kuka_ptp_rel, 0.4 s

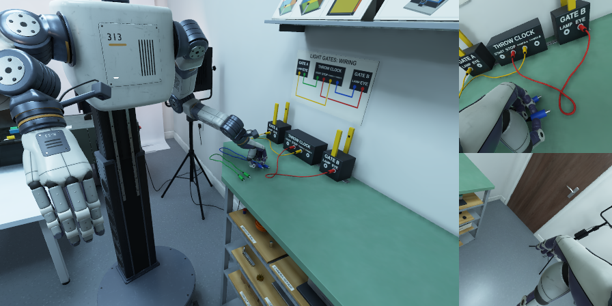R joints 40 65 -41 136 -135 84 -122, 456 -252 262, 0 0 -100, 100 0 0, 96, tips 15 -12 123, 21 106 124, 4 106 125, -13 107 122, -28 104 102. L joints -41 14 13 126 -19 -74 99, 254 431 13, 26 0 -97, -1 -100 0, 1, tips 18 -35 106, 19 -57 108, 7 -43 68, -10 -40 60, -21 -40 54. Torso joints 843. Base. Camera 860 -307 546, -65 61 -45, 67 74 5

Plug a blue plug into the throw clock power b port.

L: PTP_REL {A1 -0.34, A2 0.71, A3 0.29, A4 1.88, A5 0.79, A6 -1.74, A7 -0.26}
L: GRIP(0.0)
L: SET_thumb({thumb_x 0.0, thumb_y 1.0, thumb_z 0.6})
L: SET_middle({middle_x 0.0, middle_y 0.0, middle_z -2.9})
L: SET_ring({ring_x 0.1, ring_y -1.2, ring_z -2.5})
L: SET_little({little_x -0.4, little_y -1.1, little_z -2.3})
